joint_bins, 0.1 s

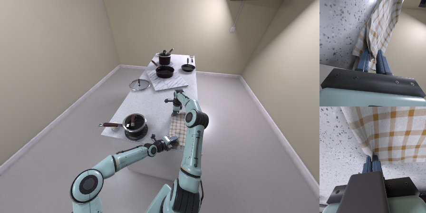R joints 63 35 28 60 -26 69 106, 332 -617 925, 6 1 -100, -59 81 -3, 7. L joints -26 71 41 96 -25 -1 -134, 184 -414 935, -19 -87 -45, -12 -43 89, 22. Torso joints 332. Camera 10 -61 1622, 48 -54 -69, -75 -67 0

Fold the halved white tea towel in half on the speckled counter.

128 128 128 128 128 128 128 20 131 126 128 132 127 127 128 60 128
